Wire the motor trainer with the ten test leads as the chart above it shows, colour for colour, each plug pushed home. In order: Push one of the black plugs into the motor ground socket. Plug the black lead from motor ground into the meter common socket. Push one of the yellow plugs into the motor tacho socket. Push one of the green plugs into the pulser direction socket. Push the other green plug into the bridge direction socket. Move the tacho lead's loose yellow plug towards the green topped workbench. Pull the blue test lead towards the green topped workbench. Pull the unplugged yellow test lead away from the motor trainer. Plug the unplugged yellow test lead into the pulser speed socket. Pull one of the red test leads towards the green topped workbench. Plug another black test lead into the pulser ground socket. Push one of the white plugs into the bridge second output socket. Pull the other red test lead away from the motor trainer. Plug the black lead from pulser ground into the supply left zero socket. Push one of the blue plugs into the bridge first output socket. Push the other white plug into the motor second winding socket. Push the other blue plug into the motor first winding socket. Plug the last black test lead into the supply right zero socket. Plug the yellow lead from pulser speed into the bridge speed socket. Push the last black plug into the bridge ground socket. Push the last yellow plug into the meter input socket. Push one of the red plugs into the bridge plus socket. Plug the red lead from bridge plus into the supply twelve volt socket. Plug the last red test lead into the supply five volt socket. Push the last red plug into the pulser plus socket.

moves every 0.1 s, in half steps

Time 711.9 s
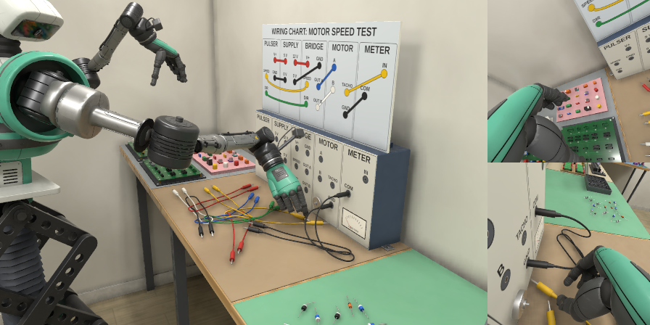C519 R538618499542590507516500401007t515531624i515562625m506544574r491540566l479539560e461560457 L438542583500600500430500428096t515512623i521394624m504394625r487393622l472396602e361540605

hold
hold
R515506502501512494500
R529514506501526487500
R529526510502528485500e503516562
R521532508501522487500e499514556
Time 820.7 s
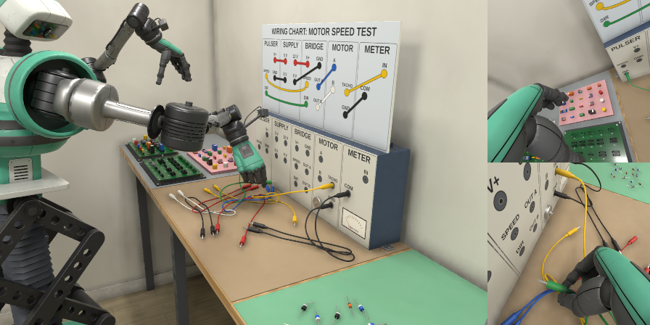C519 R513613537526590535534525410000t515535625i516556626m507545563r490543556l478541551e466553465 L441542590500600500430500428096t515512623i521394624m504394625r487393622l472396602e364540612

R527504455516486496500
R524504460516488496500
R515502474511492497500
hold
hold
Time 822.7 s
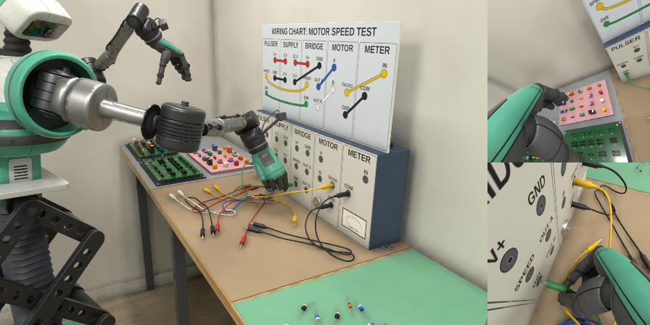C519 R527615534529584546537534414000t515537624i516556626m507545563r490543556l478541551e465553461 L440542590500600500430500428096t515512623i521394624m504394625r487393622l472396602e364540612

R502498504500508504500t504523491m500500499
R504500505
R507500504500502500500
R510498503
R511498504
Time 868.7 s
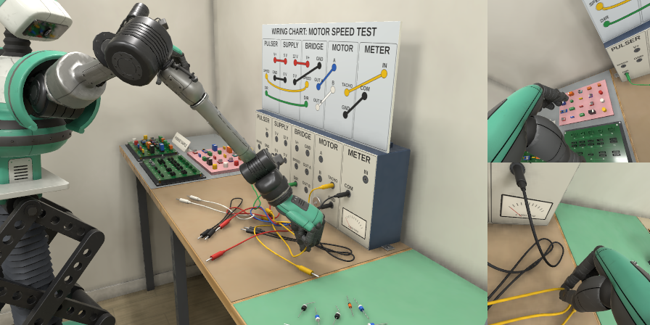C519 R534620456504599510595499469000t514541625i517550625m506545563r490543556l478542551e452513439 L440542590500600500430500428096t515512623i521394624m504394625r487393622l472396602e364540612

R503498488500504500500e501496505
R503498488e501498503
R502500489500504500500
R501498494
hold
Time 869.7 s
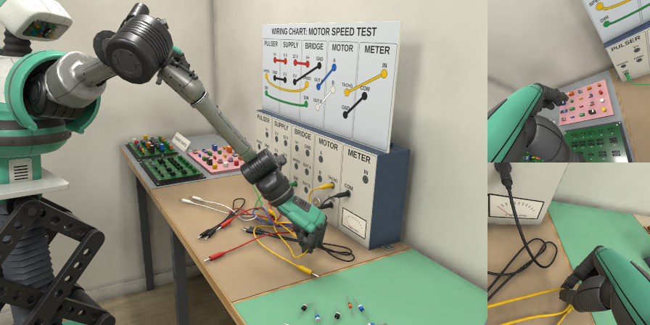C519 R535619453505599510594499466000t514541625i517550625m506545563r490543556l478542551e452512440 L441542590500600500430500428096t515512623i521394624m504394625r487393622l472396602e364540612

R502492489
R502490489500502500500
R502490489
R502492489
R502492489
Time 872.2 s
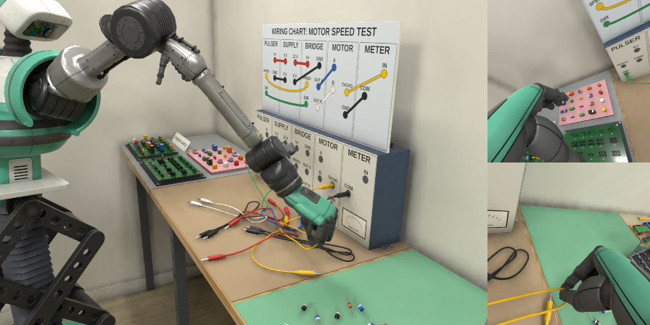C519 R538609441505599509592499462000t514541625i517550625m506545563r490543556l478542551e453503449 L441542590500600500430500428096t515512623i521394624m504394625r487393622l472396602e364540612

hold
hold
hold
R500498500
R500496496500504500500
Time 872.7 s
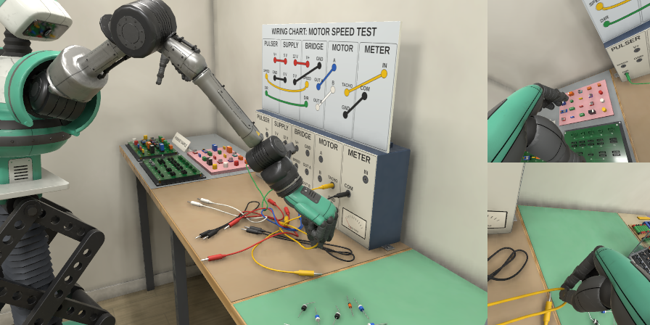C519 R538608441505599509592499462000t514541625i517550625m506545563r490543556l478542551e453502449 L441542590500600500430500428096t515512623i521394624m504394625r487393622l472396602e364540612

R501494491500506500500
R502494489500508500500
R502492489500506500500
R502492489500506500500
R501492487500506500500
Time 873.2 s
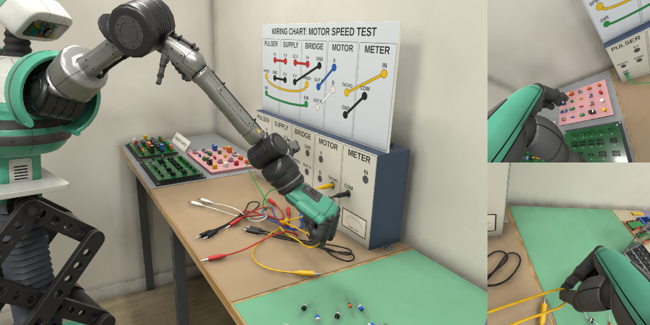C519 R538607439506599509590499456000t514541625i517550625m506545563r490543556l478542551e452502449 L441542590500600500430500428096t515512623i521394624m504394625r487393622l472396602e364540612

R501494487500508500500
R500494488500508500500
R502492489500508500500
R502492489500506500500
R502492489500506500500
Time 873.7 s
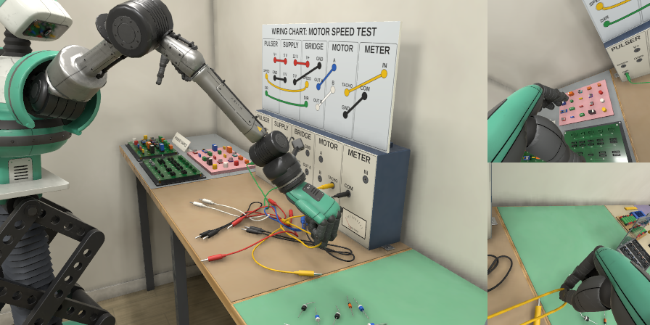C519 R539605436507599509587499451000t514541625i517550625m506545563r490543556l478542551e451502447 L441542590500600500430500428096t515512623i521394624m504394625r487393622l472396602e364540612

R500494488500508500500
R500492488500508500500
R502492489500506500500
R502492489500506500500
R502494489500508500500
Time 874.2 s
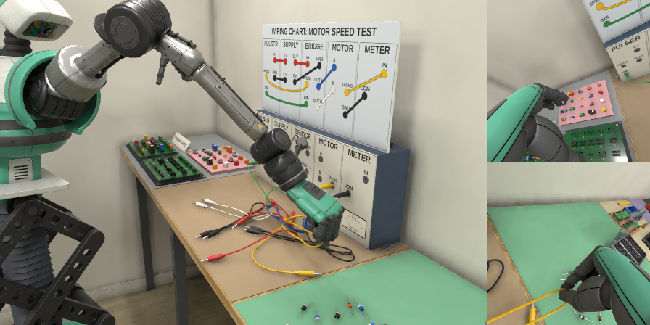C519 R539604433507599509584499445000t514541625i517550625m506545563r490543556l478542551e451502447 L441542590500600500430500428096t515512623i521394624m504394625r487393622l472396602e364540612

R502492489500508500500
R502492489500506500500
R501492487500506500500
R500494488500506500500
R501494491500508500500
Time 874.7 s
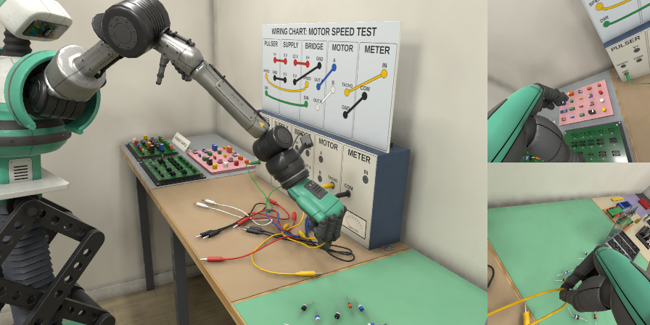C519 R539602430508599508580499440000t514541625i517550625m506545563r490543556l478542551e450502446 L441542590500600500430500428096t515512623i521394624m504394625r487393622l472396602e364540612

R501494491500508500500
R501492491500506500500
R501494494500504500500
R500496496e503498507
Re504498509
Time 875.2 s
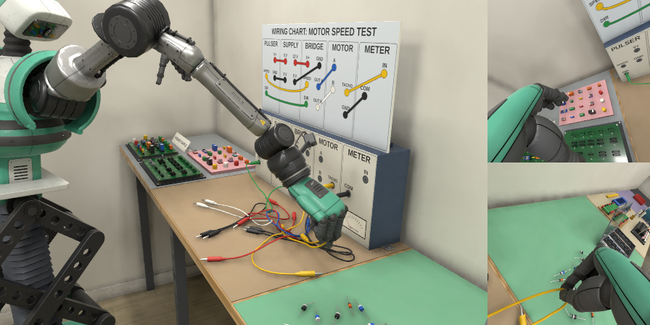C519 R540601429508599508578499437000t514541625i517550625m506545563r490543556l478542551e450502446 L440542590500600500430500428096t515512623i521394624m504394625r487393622l472396602e364540612

hold
hold
hold
hold
R499498497500502500500
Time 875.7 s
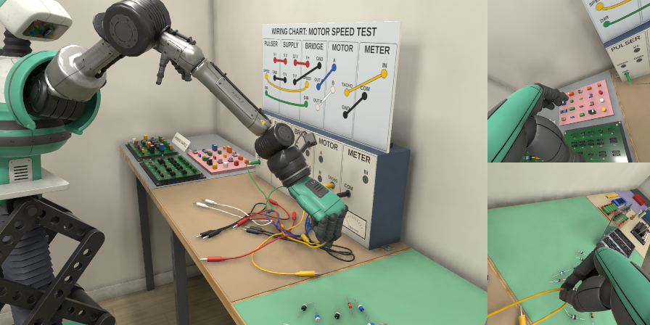C519 R540601429508599508578499437000t514541625i517550625m506545563r490543556l478542551e450501447 L440542590500600500430500428096t515512623i521394624m504394625r487393622l472396602e364540612

R499494495500504500500
R499490495500504500500
R500490493500504500500
R498490492500506500500
R498490492500506500500
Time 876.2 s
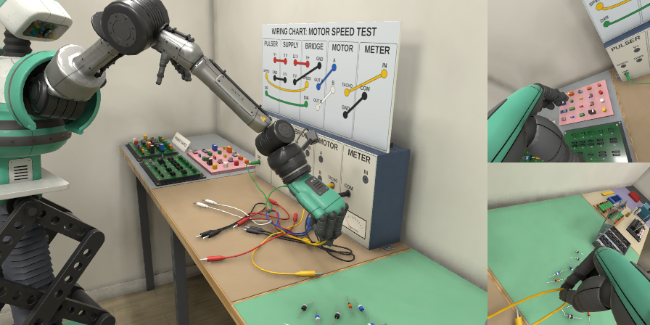C519 R539599427508599508575499433000t514541625i517550625m506545563r490543556l478542551e450501446 L441542590500600500430500428096t515512623i521394624m504394625r487393622l472396602e364540612

R498490492500504500500
R498490492500504500500
R498490492500506500500
R500490493500506500500
R500490493500504500500
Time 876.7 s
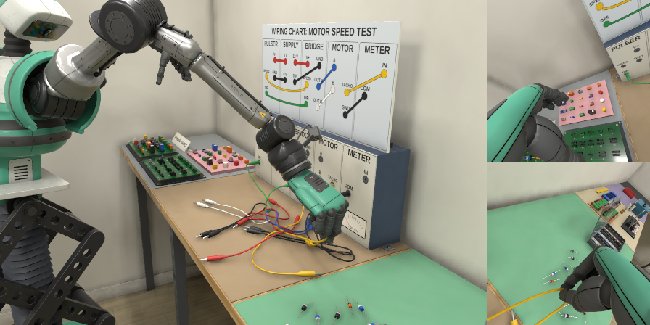C519 R539596425509599508572499430000t514541625i517550625m506545563r490543556l478542551e449500446 L441542590500600500430500428096t515512623i521394624m504394625r487393622l472396602e364540612

R500488493500504500500
R498488492500504500500
R499490490500506500500
R498490492500506500500
R498490492
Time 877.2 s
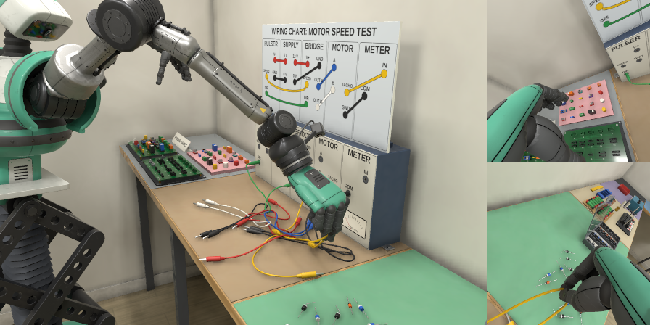C519 R539594423509599507569499427000t514541625i517550625m506545563r490543556l478542551e448499446 L441542590500600500430500428096t515512623i521394624m504394625r487393622l472396602e364540612

R498490492500504500500
R498490492500506500500
R500490493500506500500
R500490493500504500500
R500490493500504500500
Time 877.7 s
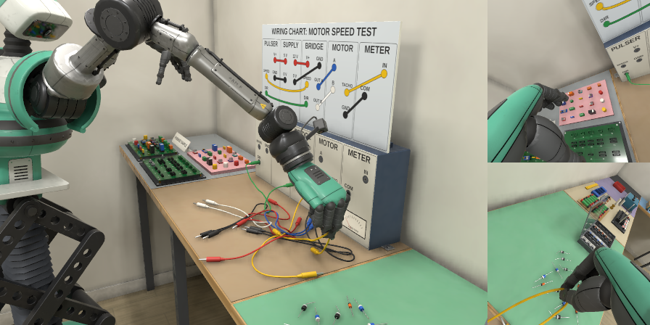C519 R539592421509599507565499424000t514541625i517550625m506545563r490543556l478542551e447498445 L441542590500600500430500428096t515512623i521394624m504394625r487393622l472396602e364540612

R498490492500506500500
R498490492500506500500
R498490492500504500500
R500490493500504500500
R500490493500506500500
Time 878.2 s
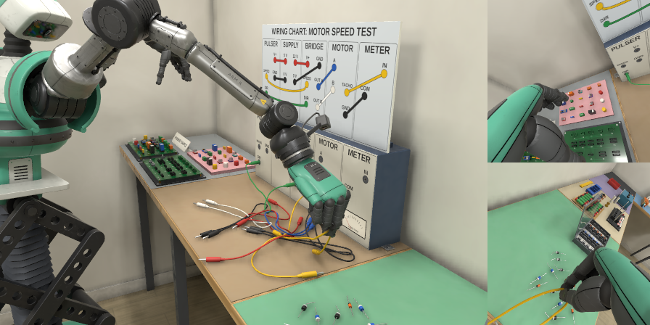C519 R538589419510599507562499422000t514541625i517550625m506545563r490543556l478542551e447498445 L441542590500600500430500428096t515512623i521394624m504394625r487393622l472396602e364540612

R500490493500506500500
R498490492500504500500
R498490492500504500500
R497490493498504499500
hold
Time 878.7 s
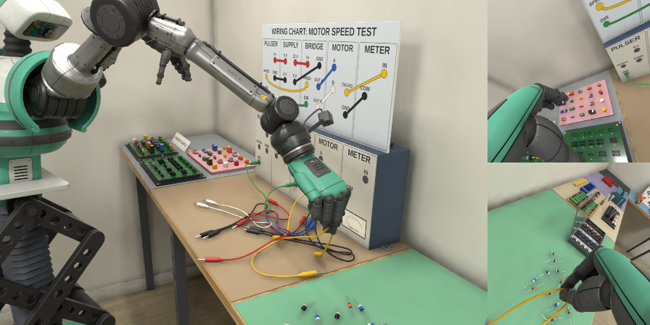C519 R538587417510599506559499419000t514541625i517550625m506545563r490543556l478542551e446497445 L441542590500600500430500428096t515512623i521394624m504394625r487393622l472396602e364540612

R499498497499502502500
hold
hold
hold
hold
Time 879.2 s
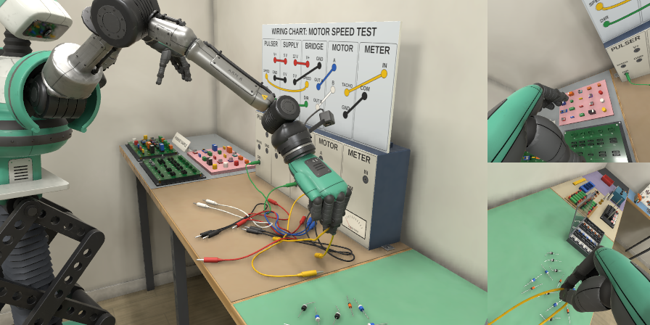C519 R538587417510599506558499419000t514541625i517550625m506545563r490543556l478542551e446497445 L441542590500600500430500428096t515512623i521394624m504394625r487393622l472396602e364540612

hold
hold
hold
hold
hold
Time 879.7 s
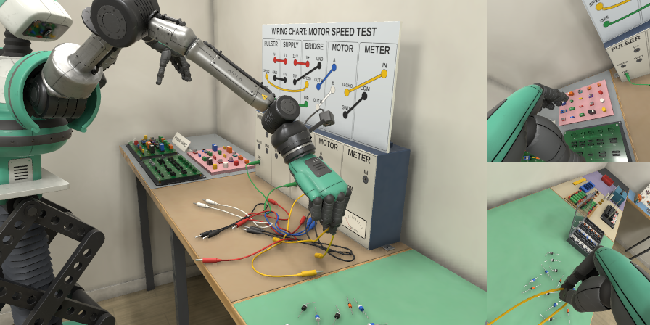C519 R538587417510599506558499419000t514541625i517550625m506545563r490543556l478542551e446497445 L441542590500600500430500428096t515512623i521394624m504394625r487393622l472396602e364540612

hold
hold
hold
hold
hold
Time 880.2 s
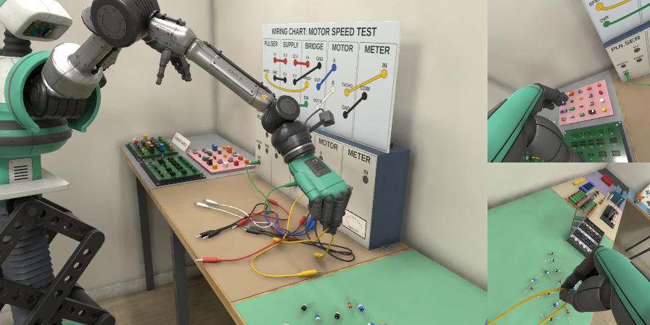C519 R538587417510599506558499419000t514541625i517550625m506545563r490543556l478542551e446497445 L441542590500600500430500428096t515512623i521394624m504394625r487393622l472396602e364540612

R497484493501502498500
R493468484501506498500
R492458479500508500500
R492458479500508500500
R491460480500508500500
